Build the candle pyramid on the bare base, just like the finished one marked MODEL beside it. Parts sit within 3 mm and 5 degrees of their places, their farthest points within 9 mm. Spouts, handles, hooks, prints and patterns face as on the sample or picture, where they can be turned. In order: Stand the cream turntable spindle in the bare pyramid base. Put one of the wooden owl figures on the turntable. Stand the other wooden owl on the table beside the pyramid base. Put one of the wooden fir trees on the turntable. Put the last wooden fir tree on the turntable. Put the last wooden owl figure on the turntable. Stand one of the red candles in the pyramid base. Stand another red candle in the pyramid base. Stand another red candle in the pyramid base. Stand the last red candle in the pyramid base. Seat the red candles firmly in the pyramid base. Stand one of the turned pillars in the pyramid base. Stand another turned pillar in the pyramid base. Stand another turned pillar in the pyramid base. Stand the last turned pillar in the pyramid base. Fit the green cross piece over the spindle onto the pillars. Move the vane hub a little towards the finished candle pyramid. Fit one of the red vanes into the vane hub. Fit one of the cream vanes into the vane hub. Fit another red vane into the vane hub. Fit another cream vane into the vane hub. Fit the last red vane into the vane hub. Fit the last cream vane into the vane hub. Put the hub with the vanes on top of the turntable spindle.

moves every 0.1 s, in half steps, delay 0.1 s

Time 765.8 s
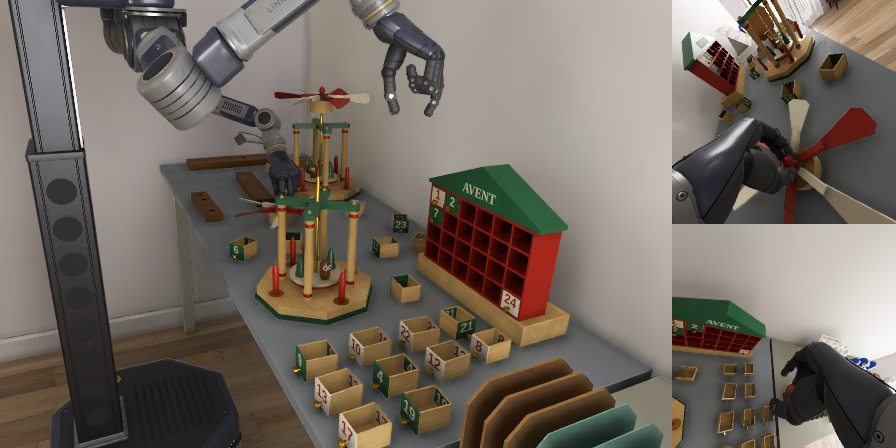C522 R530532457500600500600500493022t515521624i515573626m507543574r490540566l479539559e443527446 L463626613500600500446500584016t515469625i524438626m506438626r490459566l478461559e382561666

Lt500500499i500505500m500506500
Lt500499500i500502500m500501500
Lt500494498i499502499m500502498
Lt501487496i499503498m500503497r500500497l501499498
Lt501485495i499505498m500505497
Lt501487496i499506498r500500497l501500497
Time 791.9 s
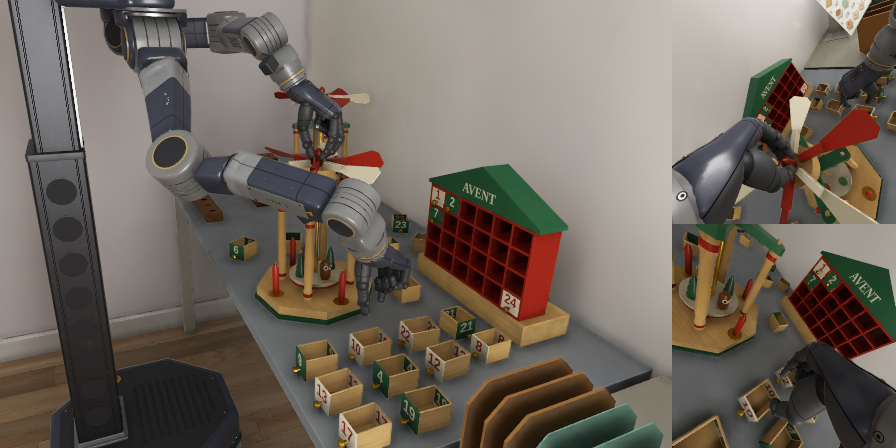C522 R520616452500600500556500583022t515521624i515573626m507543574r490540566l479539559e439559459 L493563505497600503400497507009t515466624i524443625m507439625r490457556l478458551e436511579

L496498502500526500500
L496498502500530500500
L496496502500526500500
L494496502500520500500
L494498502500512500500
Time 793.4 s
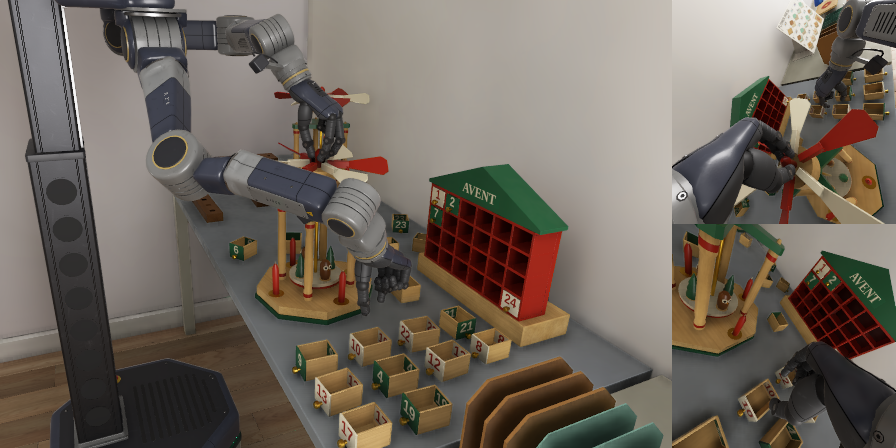C522 R521616452500600500556500583022t515521624i515573626m507543574r490540566l479539559e439559459 L493564505497600503407497536009t515465624i525443626m506439625r490457556l478458551e439514587

Lt500501500i500499500m500499500
Lt500502500i500498500m500498500
Lt500503500i500496500m500496500
Lt500504500i500495500m500495500
Lt500509500i500487500m500491500r500502504l500501504
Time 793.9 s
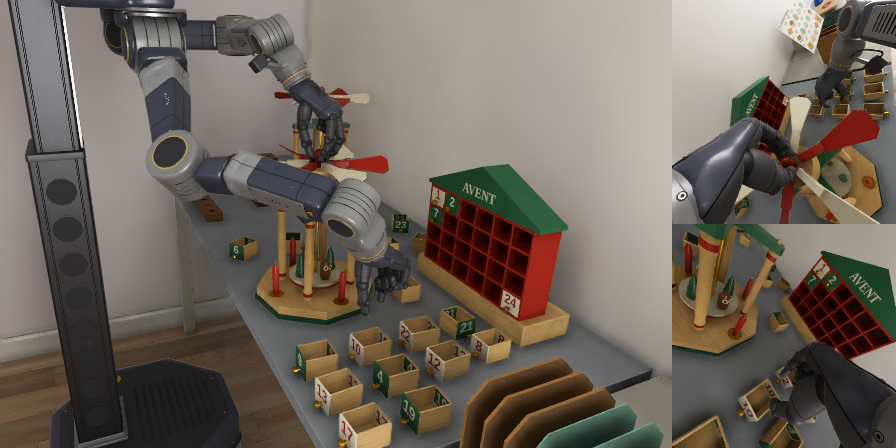C522 R520616452500600500556500583022t515521624i515573626m507543574r490540566l479539559e439559459 L493563505498600503407497536015t515469624i525440626m506436625r490457556l478458551e439513587

Li499490500m500494500l500501503
Lr500502507l501502506
Ll500501503
Lr500500504l500500503
Lr500500502l500500502
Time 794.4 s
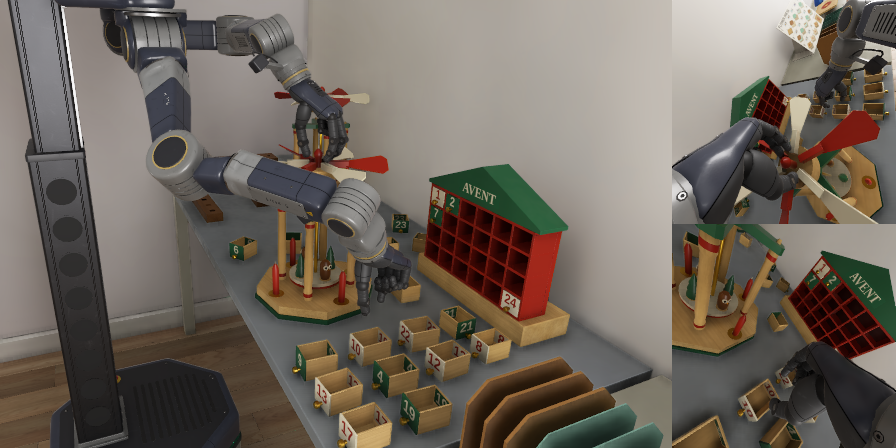C522 R520616452500600500556500583022t515521624i515573626m507543574r490540566l479539559e439559459 L493563505497600503407497536032t515477624i524430626m506430625r490460563l478460557e439513587

Lr500500502l501501502
Lr500500502l501501502
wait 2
L496496502
L496480502
L498462502
L498460500e495474492
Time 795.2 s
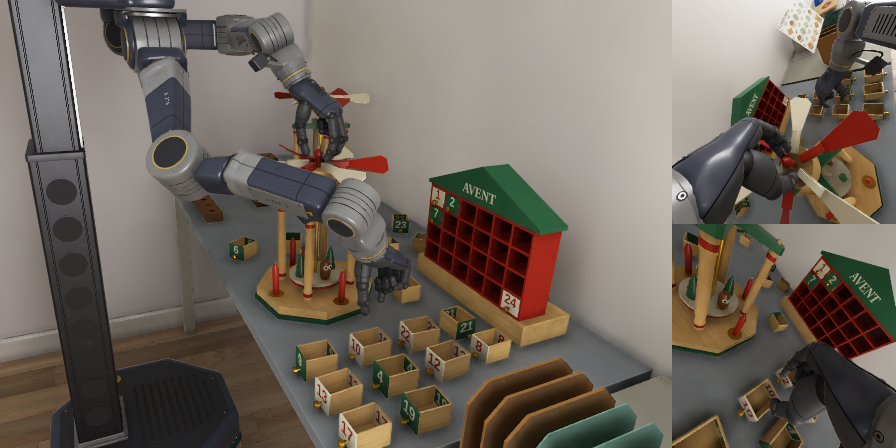C522 R521616452500600500556500583022t515521624i515573626m507543574r490540566l479539559e439559459 L493562505497600503407496536032t515477624i524430626m506430625r490459566l479461560e439513587

L496466500e497478488
L496480500
L498494502
hold
hold
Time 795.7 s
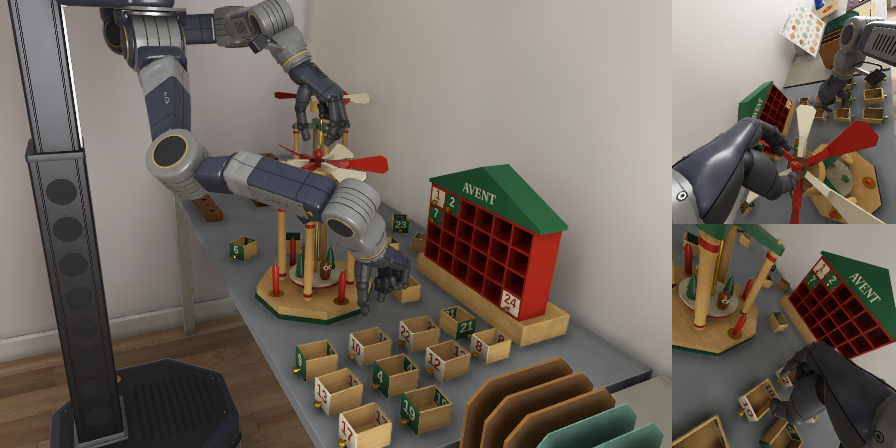C522 R520616452500600500556500583022t515521624i515573626m507543574r490540566l479539559e439559459 L493555505497600503407496536032t515477624i524430626m506430625r490459566l479461560e438509586

hold
L496498502
L487488509500498500500t500508500i500492499m500492500
L470474520500494500500t500514500i500486499m500486500
L451470534500488498500
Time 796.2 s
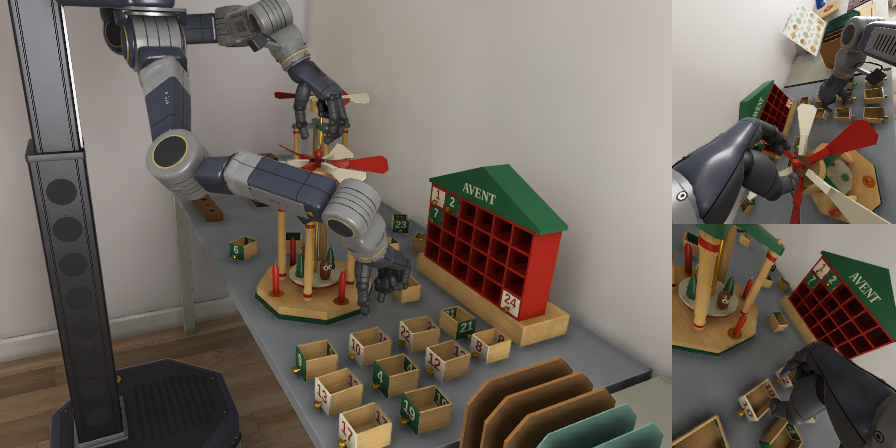C522 R521616452500600500556500583022t515521624i515573626m507543574r490540566l479539559e439559459 L492554506497600503406496535040t515481624i524426625m506425625r490459566l479461560e438508587

L434480551498482498500i500493500e510478557
L425490560498478500500e507478561
L423494564498476500500e504482554
L421496562500476500500e501482544
L421496562500476500500
